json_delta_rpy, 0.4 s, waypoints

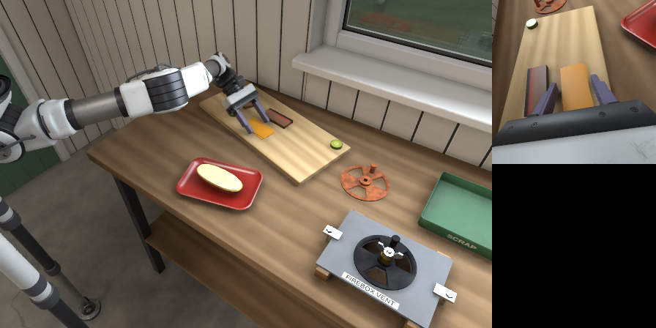R 853 -151 35, 5 -76 -64, -100 -7 0, 63. Base. Camera 260 -801 746, 45 54 -71, 75 -66 -3

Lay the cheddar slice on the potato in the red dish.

{"arm": {"position": {"x": 0.5, "y": 0.0, "z": 0.4}, "rotation": {"roll": 0.0, "pitch": -0.1, "yaw": 0.0}, "grip": 0.32}}
